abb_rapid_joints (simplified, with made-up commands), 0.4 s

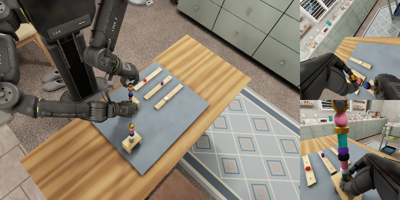R joints 71 28 -91 84 110 -33 8, 507 52 86, -42 50 -76, 75 66 2, 8, tips 17 23 104, 14 49 105, 5 38 52, -8 36 47, -18 35 43. L joints 132 -5 -137 91 117 -81 142, 500 54 230, 0 0 -100, -28 -96 0, 9, tips 13 -24 104, 13 -54 105, 5 -37 62, -8 -34 55, -18 -33 50. Torso joints 752. Base. Camera 873 -192 892, -36 35 -87, 61 79 7
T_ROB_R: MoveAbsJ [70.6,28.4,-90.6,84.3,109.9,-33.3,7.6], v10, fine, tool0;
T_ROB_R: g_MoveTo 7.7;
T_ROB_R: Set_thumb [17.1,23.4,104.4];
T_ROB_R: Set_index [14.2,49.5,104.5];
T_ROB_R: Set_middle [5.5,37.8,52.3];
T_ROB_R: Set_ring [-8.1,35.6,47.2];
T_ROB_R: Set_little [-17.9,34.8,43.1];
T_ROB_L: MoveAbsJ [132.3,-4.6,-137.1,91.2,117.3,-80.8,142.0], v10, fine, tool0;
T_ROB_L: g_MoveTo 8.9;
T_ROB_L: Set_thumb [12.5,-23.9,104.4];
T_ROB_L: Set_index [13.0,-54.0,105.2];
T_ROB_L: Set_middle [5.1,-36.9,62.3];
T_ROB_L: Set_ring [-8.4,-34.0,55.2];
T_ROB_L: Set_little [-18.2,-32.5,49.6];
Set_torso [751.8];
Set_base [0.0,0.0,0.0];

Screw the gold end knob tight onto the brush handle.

T_ROB_R: MoveAbsJ [70.1,28.0,-91.0,83.8,109.7,-33.3,7.3], v20, fine, tool0;
T_ROB_R: g_MoveTo 0.0;
T_ROB_R: Set_thumb [13.9,37.8,100.0];
T_ROB_R: Set_index [15.5,37.3,99.9];
T_ROB_R: Set_middle [5.5,37.9,52.3];
T_ROB_R: Set_ring [-8.2,35.7,47.0];
T_ROB_R: Set_little [-17.0,34.0,43.6];
T_ROB_L: MoveAbsJ [133.5,0.5,-134.6,99.7,105.4,-74.5,134.0], v100, fine, tool0;
T_ROB_L: g_MoveTo 0.0;
T_ROB_L: Set_thumb [13.5,-32.4,102.1];
T_ROB_L: Set_index [13.9,-45.3,103.1];
T_ROB_L: Set_middle [5.2,-36.9,59.9];
T_ROB_L: Set_ring [-8.4,-34.0,53.2];
T_ROB_L: Set_little [-17.2,-32.5,48.1];
